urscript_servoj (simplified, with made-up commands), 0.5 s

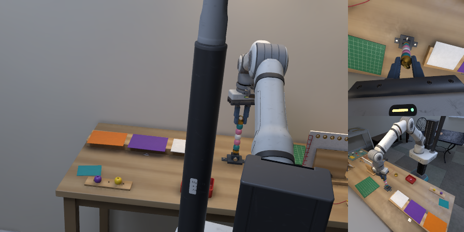R joints -12 50 63 0 67 -16, 733 140 977, 0 0 -100, -46 89 0, 24. Torso joints 509. Camera -706 45 1588, 89 22 -40, 27 -96 7
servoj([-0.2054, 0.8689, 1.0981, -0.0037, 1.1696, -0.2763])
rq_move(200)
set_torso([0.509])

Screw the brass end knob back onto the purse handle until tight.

servoj([-0.2037, 0.8661, 1.1005, 0.0022, 1.1711, 0.7835])
rq_move(255)
